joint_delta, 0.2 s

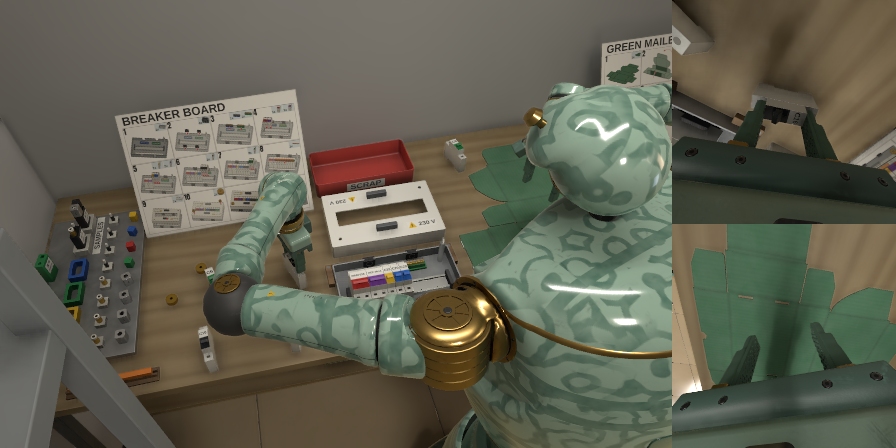R joints 85 64 -73 136 -133 120 116, 362 -251 953, -1 0 -100, 100 6 -1, 64. L joints 89 49 -90 92 112 -98 -14, 528 279 861, 0 -1 -100, 100 3 0, 44. Torso joints 280. Base. Camera -158 508 1761, 60 -30 -74, -49 -87 -5

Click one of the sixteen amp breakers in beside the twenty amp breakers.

R500501500501500500500500 L520505500520522479520489 B500500500
